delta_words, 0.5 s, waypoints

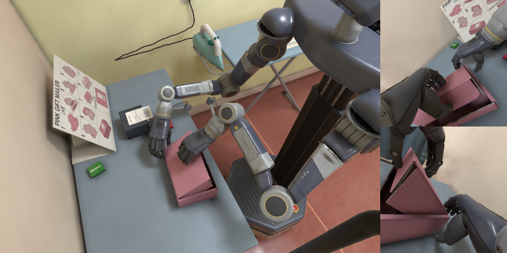R -132 898 517, 4 91 -42, -26 -39 -88, 56, tips 15 12 124, 21 83 125, 4 82 125, -13 82 122, -28 85 109. L -18 818 463, -9 99 -4, 94 10 34, 53, tips 14 -13 124, 21 -81 125, 4 -82 125, -13 -82 122, -28 -84 109. Base. Camera 954, -3 81 58, 100 3 0

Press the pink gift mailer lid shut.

R right 1 tipaway 0 close 2t500500501i501495500m500500500r500500500l500500500 L right 6 down 15 away 2 tipnear 2 tipleft 7 close 15t504494500i500500500m500501500r500500500l500500500 B500500500
